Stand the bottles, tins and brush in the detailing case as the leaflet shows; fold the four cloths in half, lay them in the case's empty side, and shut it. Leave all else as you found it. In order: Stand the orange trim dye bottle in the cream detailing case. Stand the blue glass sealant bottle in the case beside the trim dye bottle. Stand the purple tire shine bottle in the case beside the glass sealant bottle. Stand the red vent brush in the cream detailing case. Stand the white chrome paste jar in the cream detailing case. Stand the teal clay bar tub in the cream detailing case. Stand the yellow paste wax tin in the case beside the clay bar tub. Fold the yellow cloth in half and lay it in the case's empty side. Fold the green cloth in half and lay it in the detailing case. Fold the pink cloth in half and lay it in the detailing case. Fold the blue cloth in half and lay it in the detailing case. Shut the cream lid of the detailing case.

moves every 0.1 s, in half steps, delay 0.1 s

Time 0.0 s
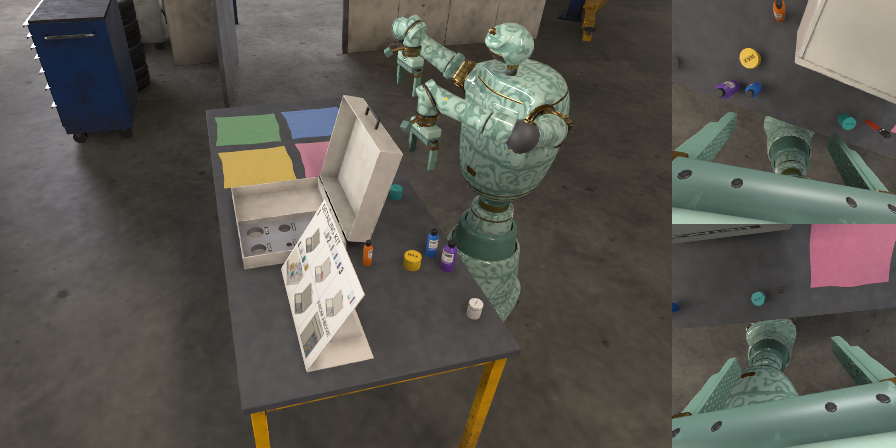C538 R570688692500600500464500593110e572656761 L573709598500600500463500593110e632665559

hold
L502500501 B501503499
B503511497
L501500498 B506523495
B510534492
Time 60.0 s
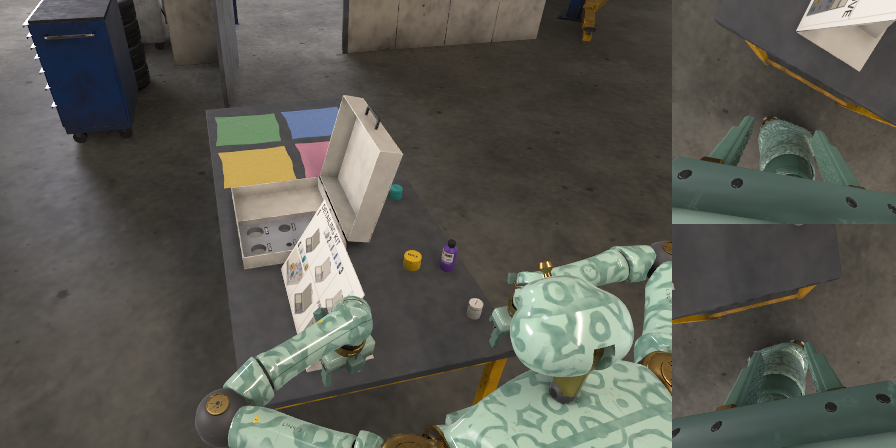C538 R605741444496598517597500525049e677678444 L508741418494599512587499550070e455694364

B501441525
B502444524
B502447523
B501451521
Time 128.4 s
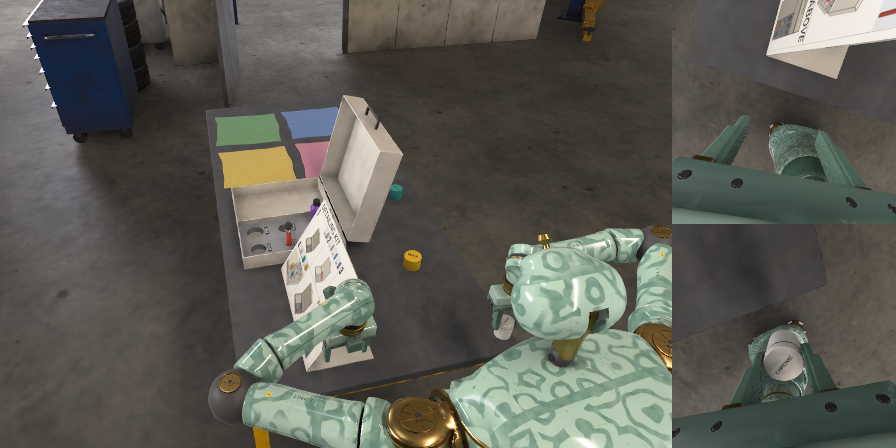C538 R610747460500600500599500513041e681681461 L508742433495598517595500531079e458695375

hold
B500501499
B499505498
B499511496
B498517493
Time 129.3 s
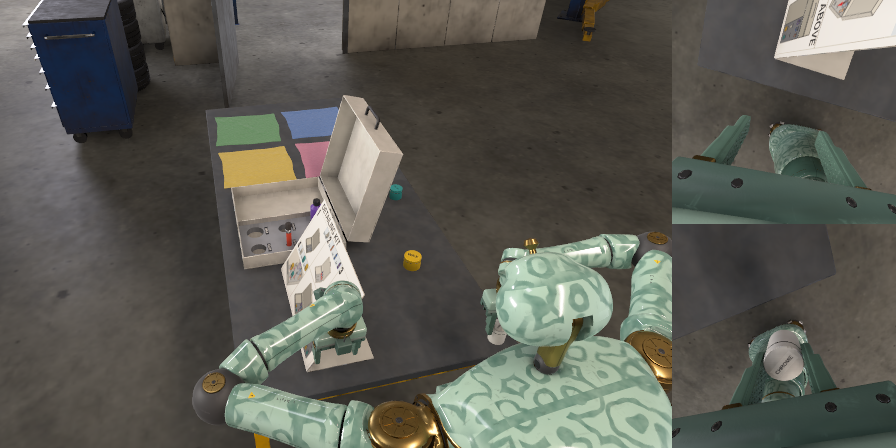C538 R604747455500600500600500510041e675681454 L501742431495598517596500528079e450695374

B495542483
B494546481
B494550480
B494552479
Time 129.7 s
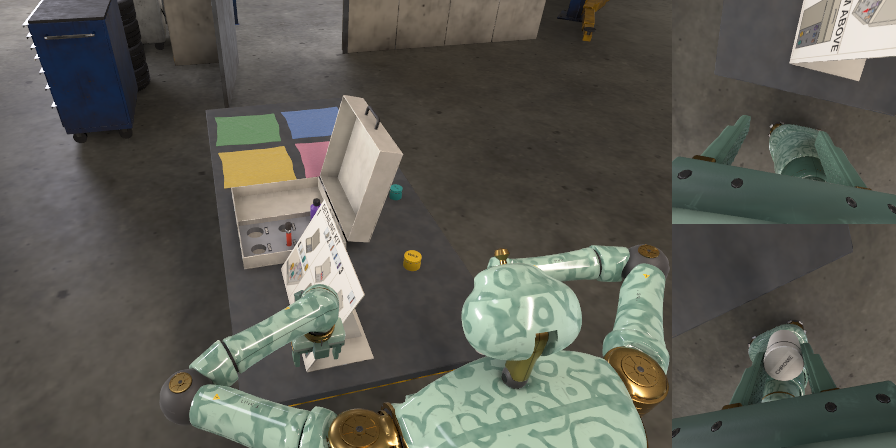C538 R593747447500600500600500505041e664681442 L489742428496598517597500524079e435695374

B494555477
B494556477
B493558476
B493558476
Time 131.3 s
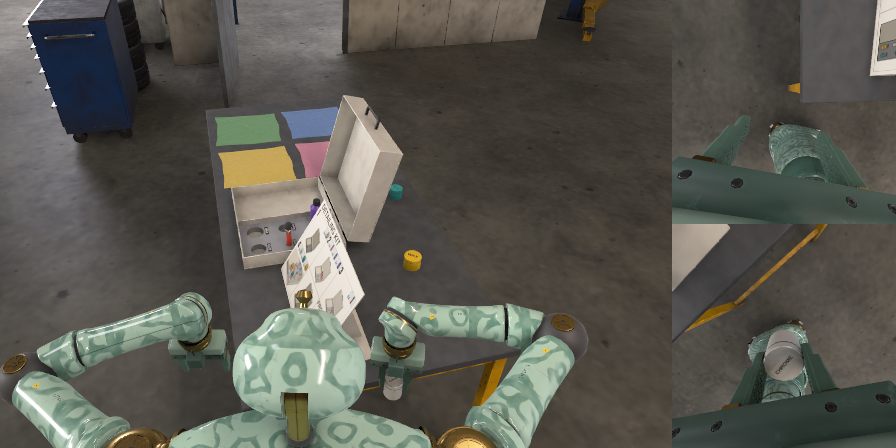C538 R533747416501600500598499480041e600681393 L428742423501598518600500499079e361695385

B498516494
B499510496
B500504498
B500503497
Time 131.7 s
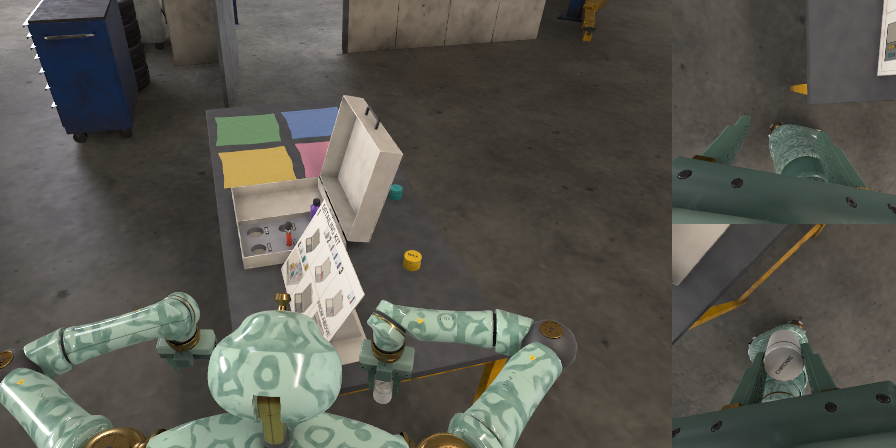C538 R529747414501600500598499478041e597681391 L424742423501598518600500497079e358695386

B499507493
B499513487
B499519482
B500525477
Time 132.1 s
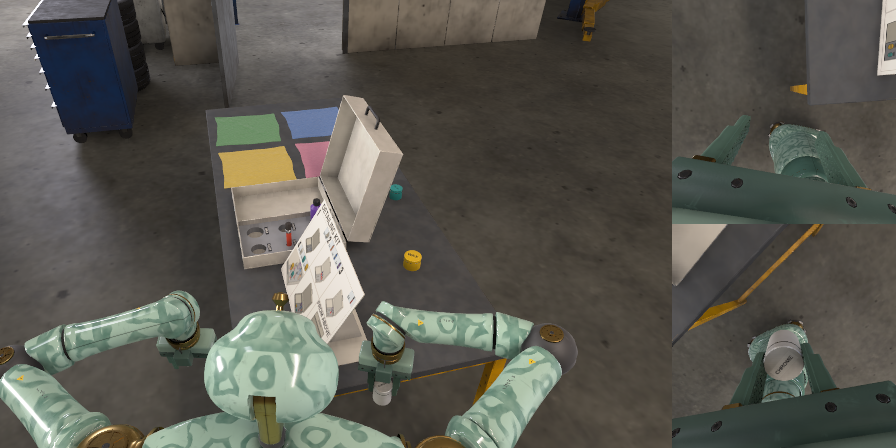C538 R528747413500600500597500476041e595681389 L424742424501598518600500495079e356695388

B500530472
B499534467
B499539462
B500543458
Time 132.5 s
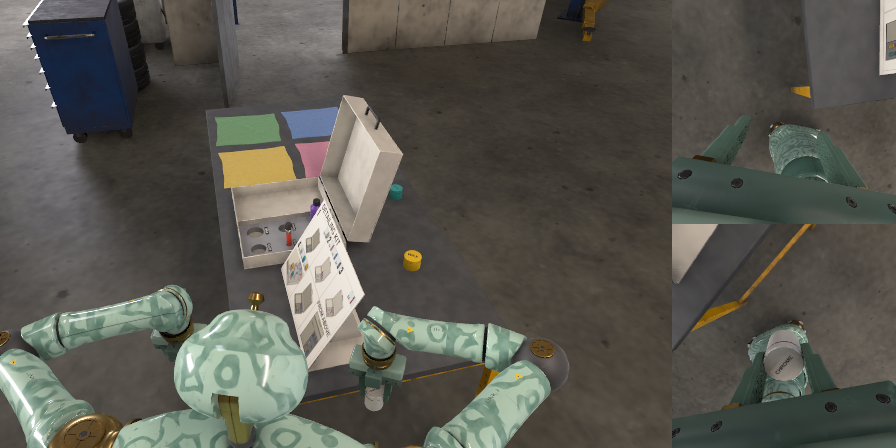C538 R522747409500600500595500467041e586681376 L419742430503598517599500486079e348695401

B500547454
R498500500 B500550451
B500554448
B500556445
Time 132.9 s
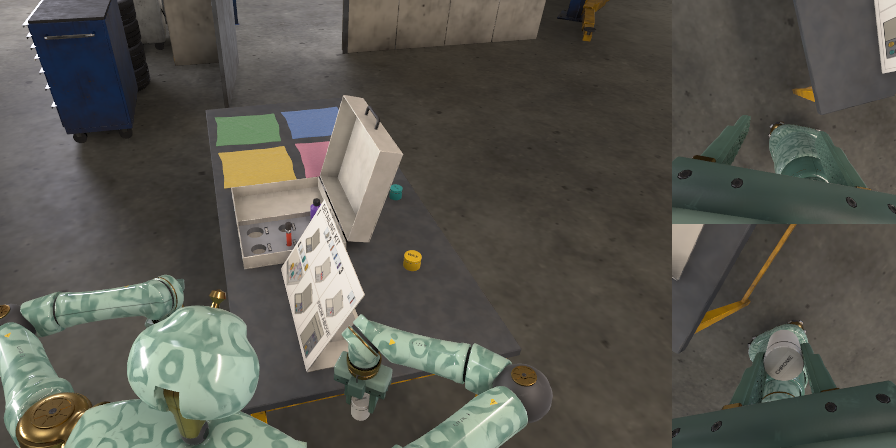C538 R515747404500600500590500456041e575681366 L415742437505598517597500474079e342695415

B500558444
B500560442
B500561441
B501561440
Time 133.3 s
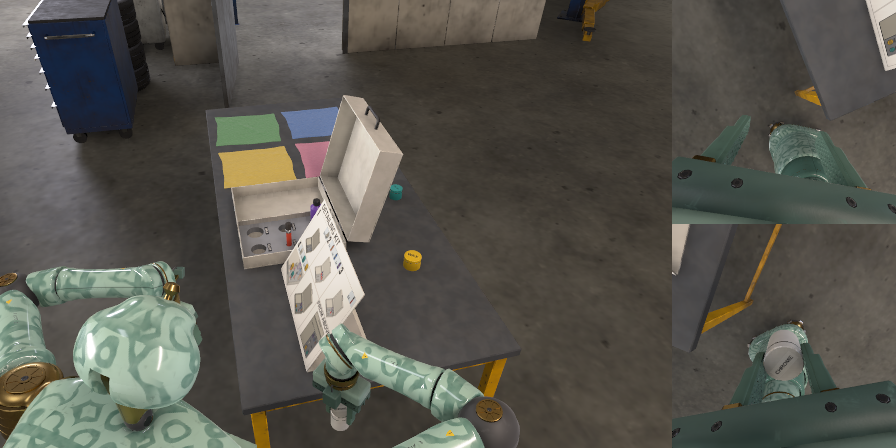C538 R502747397500600500580500440041e552681347 L410742448508598516590500457079e333695444

B501562440
B500561441
B500561441
B500558443
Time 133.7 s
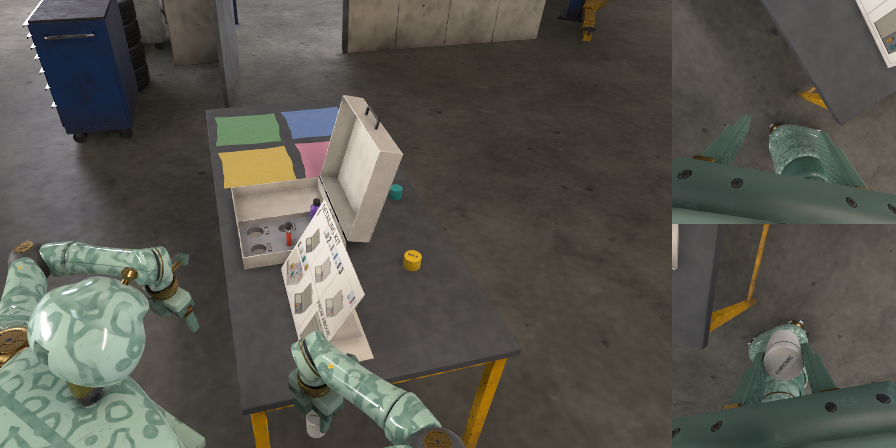C538 R491747394500600500570500429041e535681338 L407742459510598514582500443079e331695463

B500557444
B500554447
B500552450
B500548454
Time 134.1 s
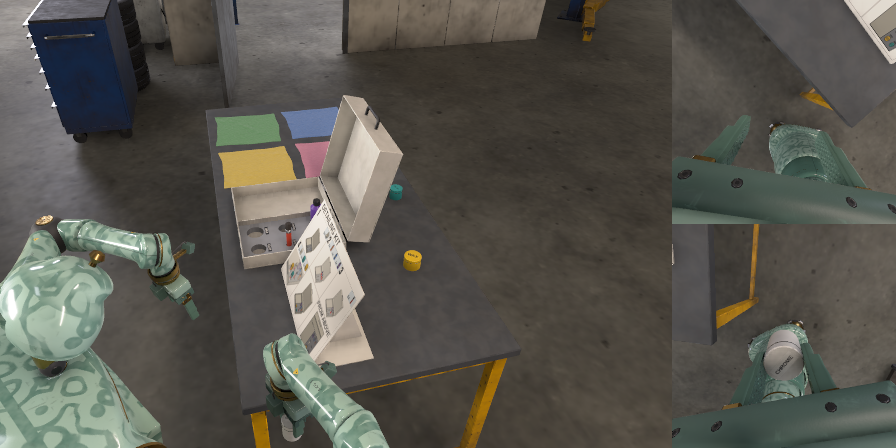C538 R478747393500600500558500418041e513681330 L407742470512598513572500431079e332695487

B500544457
B500540461
B500535466
B499531470
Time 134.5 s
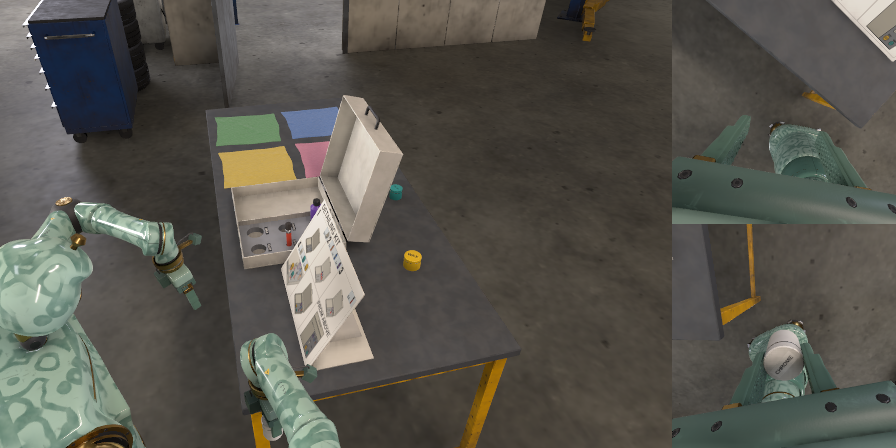C538 R467747393500600500546500411041e491681326 L407742480514598511562500421079e337695508

B499526475
B499521480
B500515485
B500509491
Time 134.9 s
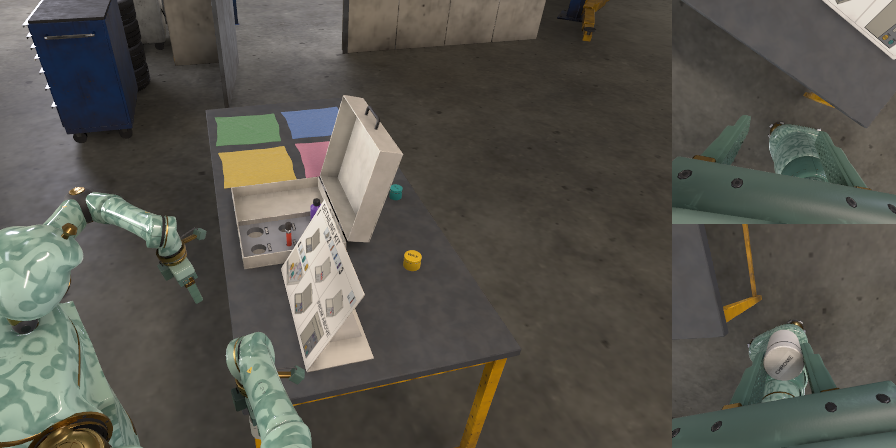C538 R462747394500600499539499408041e482681325 L408742485515598510556500417079e339695517

hold
B501504499
B503508498
B505514496
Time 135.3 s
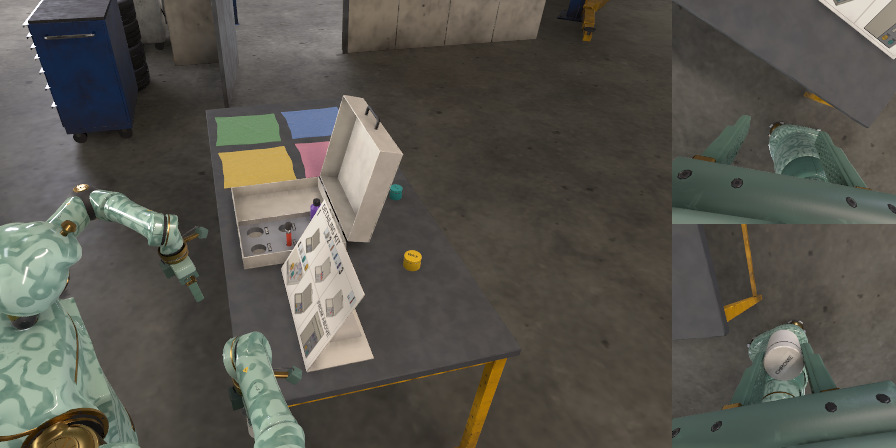C538 R461747394500600500538500408041e481681327 L409741486515598510555500416079e340695519

B507520494
B509526492
B511532491
B513537490
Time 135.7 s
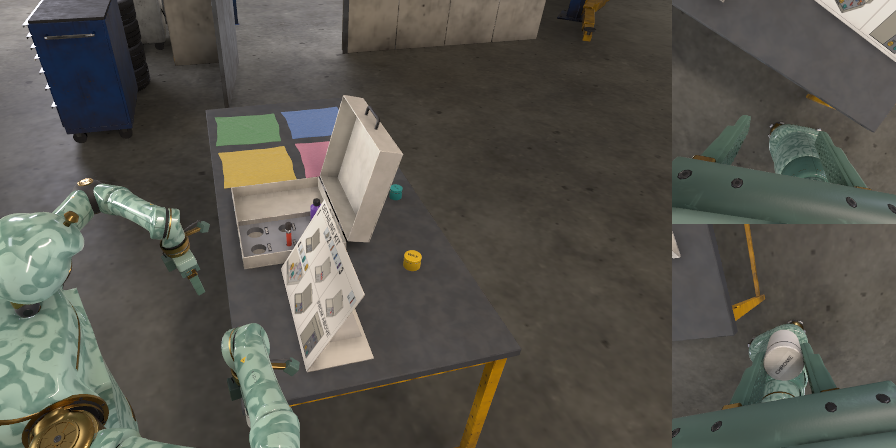C538 R459747402500600500536500407041e477681335 L408742494515598509553500415079e340695530

B516542488
B518547486
B519551485
B520555485
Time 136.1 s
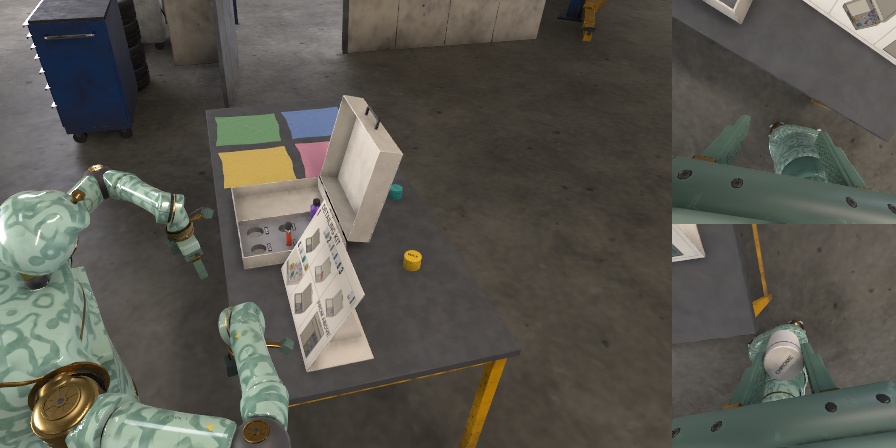C538 R456747415500600500533500406041e472681346 L408742509515598509551500414079e341695545

B522559484
B523563482
B524565481
B525567481
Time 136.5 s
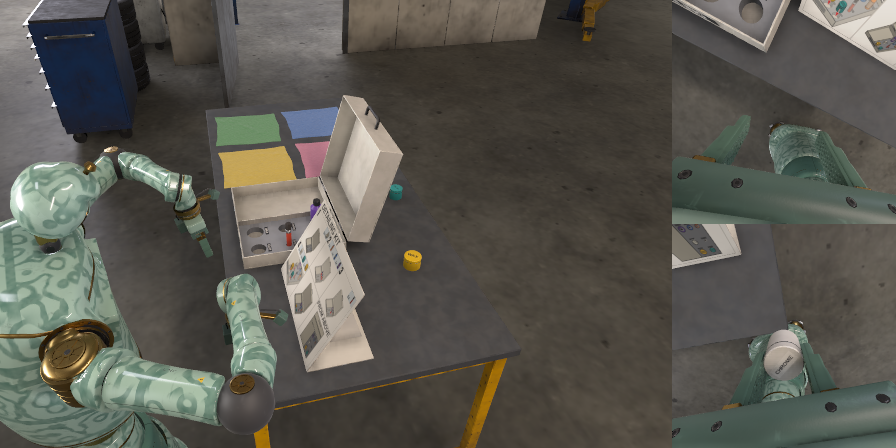C538 R451747436500600500529500404041e464681366 L408742532516598508547500411079e342695571

B525569481
B526570480
B527571480
B527571480
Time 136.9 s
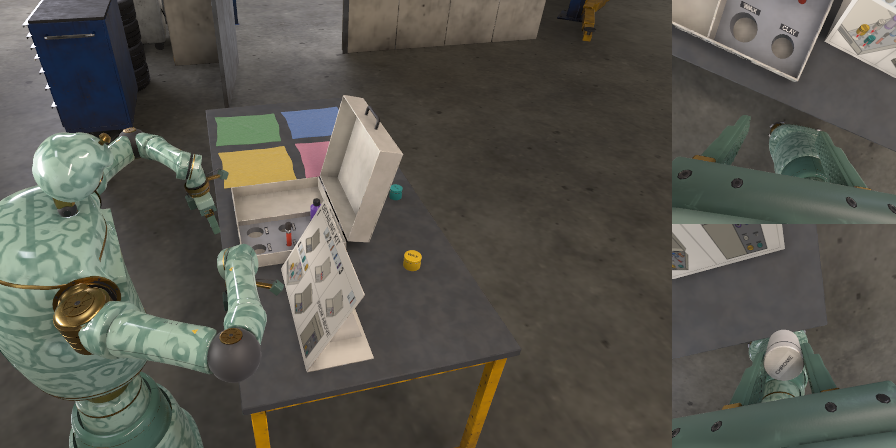C538 R447747461500600500523500403041e456681390 L409742559516598507541500409079e346695602

B526570480
B526570480
B526569480
B525567481
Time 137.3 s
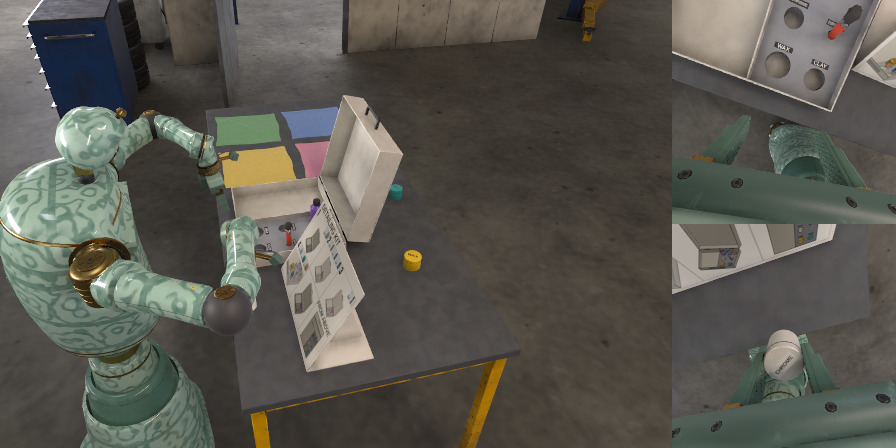C538 R445747489500600500517500401041e448681421 L413741590517598506535500406079e354695641

B523563482
B523561483
B522559483
B520554484
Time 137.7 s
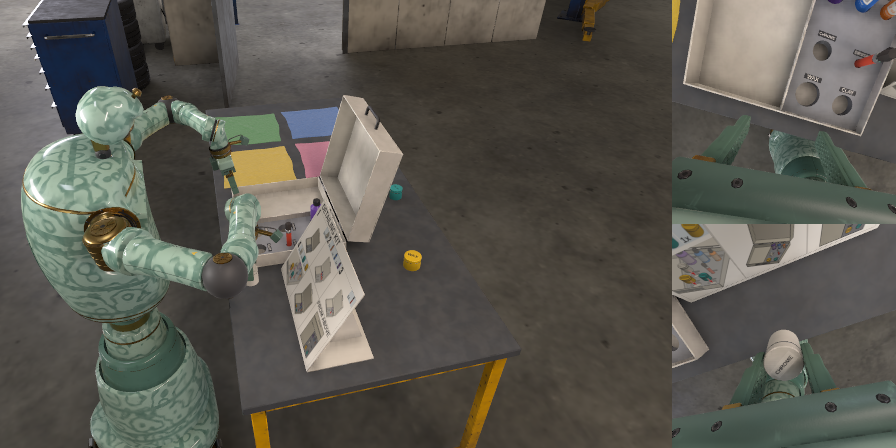C538 R444747510500600500512500401041e445681438 L417741612517598505531500405079e359695662

B518550486
B517546487
B515541488
B513536490
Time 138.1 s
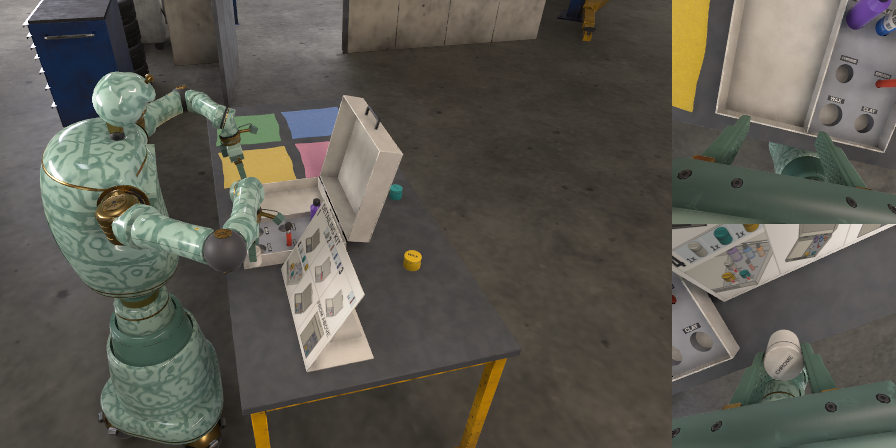C538 R444747530500600499507499400041e441681461 L422742633517598504526500403079e368695688

B511530492
B509524493
B507519494
B504513496
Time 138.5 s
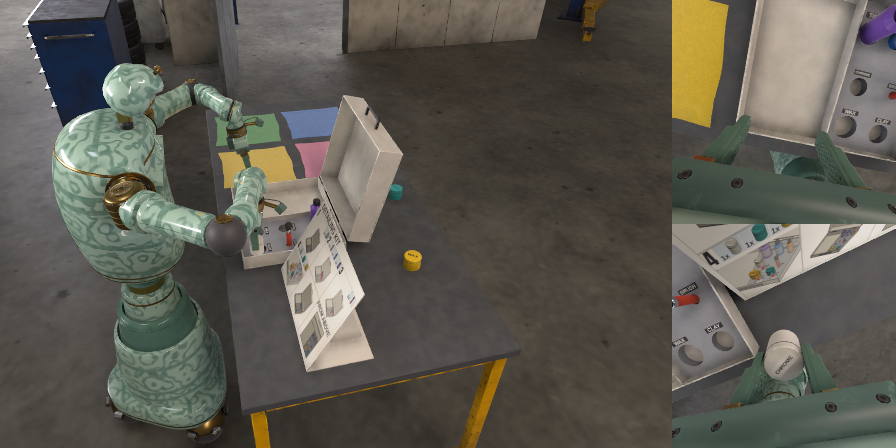C538 R444747540500600499505499400041e440681468 L425742644517598504524500403079e371695697

B502507498
hold
hold
hold
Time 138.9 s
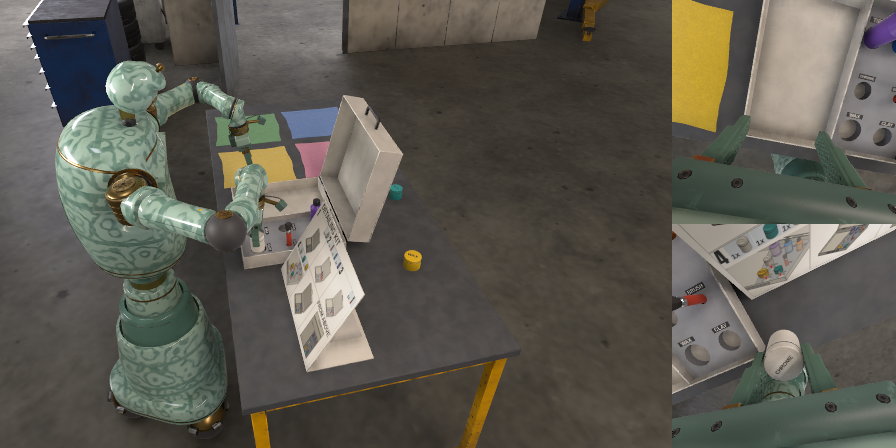C538 R444747543500600499504499400041e440681472 L426742647517598504523500403079e372695701

hold
hold
R499498514500504500500
R502500531500508500500
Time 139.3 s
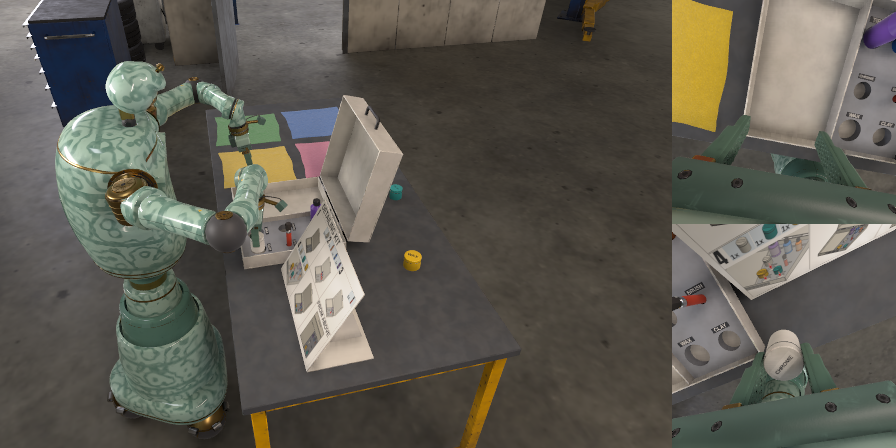C538 R445747543500600500504500400041e441681472 L426742646517598504523500403079e372695701

R507500558500512500500
R511500580500516500500
R510500594500520498500
R509502600500522498500
